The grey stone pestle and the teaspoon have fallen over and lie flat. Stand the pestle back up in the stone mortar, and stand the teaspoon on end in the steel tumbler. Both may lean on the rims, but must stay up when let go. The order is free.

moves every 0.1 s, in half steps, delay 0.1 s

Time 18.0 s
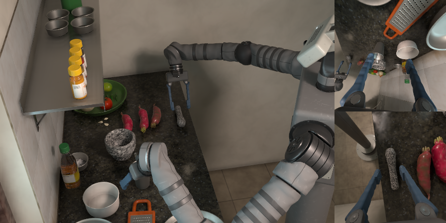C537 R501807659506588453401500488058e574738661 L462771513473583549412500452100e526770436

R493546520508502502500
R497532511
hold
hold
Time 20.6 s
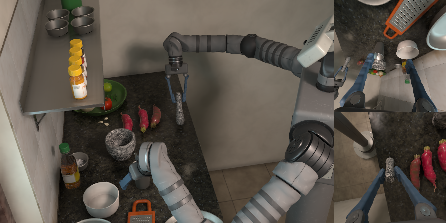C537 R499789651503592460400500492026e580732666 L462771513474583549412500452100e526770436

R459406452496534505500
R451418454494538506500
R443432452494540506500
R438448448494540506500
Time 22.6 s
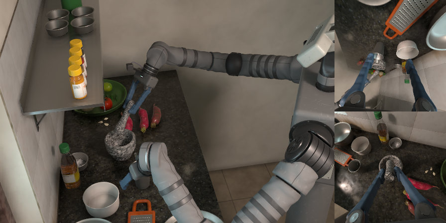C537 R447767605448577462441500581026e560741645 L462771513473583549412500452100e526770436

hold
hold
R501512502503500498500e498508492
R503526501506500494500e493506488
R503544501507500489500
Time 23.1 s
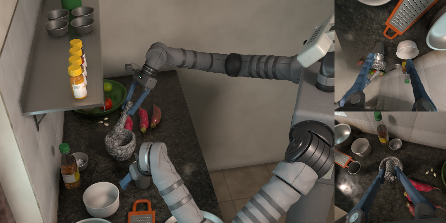C537 R446767604448577463442500581026e559742643 L462771513473583549412500452100e526770436

R503552501508502486500
R503560501507502489500
R502564499507500492500
R502562499
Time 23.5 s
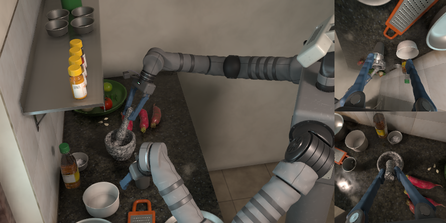C537 R447776604454582467442500582026e557742640 L462771513473583549412500452100e526770436

R500552500
R501538502
R501528502
hold
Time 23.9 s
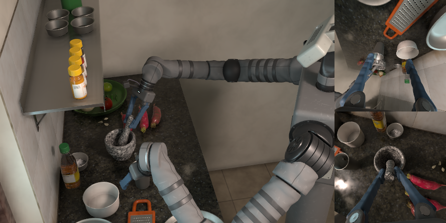C537 R447786604456584468442500581026e557746639 L462771513473583549412500452100e526770436

R500506500500500500522
hold
hold
hold
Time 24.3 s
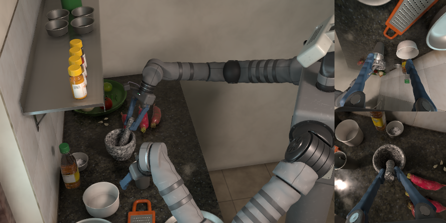C537 R447788604456584468442500581026e557747639 L462771513473583549412500452100e526770436

hold
hold
hold
hold
R502482503
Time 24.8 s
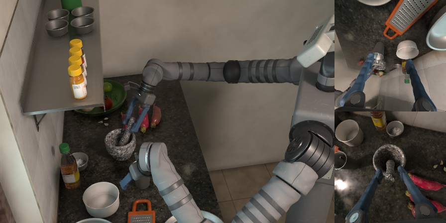C537 R447788604456584468442500581048e557747639 L462771513473583549412500452100e526770436

R505460504
R509428508
R516408512500500500519
R527400528498500504500
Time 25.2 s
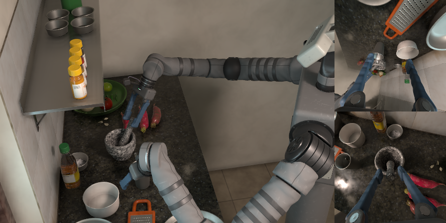C537 R448780605455584468442500581048e557744640 L462771513473583549412500452100e526770436

R539404545493500508540e536482555
R551424565489500513540
R555444572488500516540
R552464567489500513526
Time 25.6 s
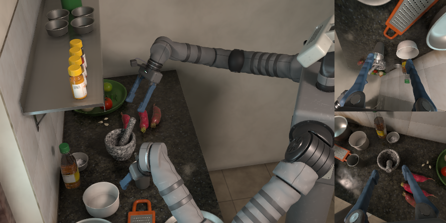C537 R455765613451580466442500582086e563740649 L462771513473583549412500452100e526770436

R541476553492500509500
R525486532
hold
hold
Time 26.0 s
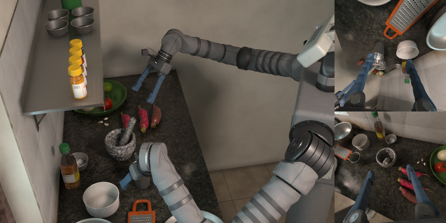C537 R461760622446575462443500582100e573743658 L462771513473583549412500452100e526770436

hold
hold
hold
hold
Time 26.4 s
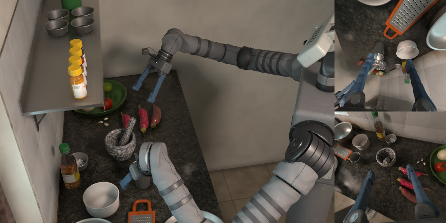C537 R462760622446575462442500582100e573743658 L462771513473583549412500452100e526770436

hold
hold
hold
hold
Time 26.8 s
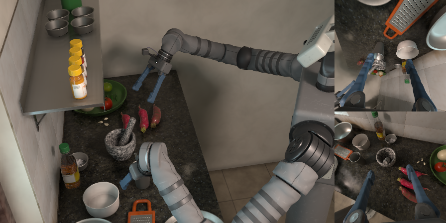C537 R462760622446575462442500582100e573743658 L462771513473583549412500452100e526770436

done
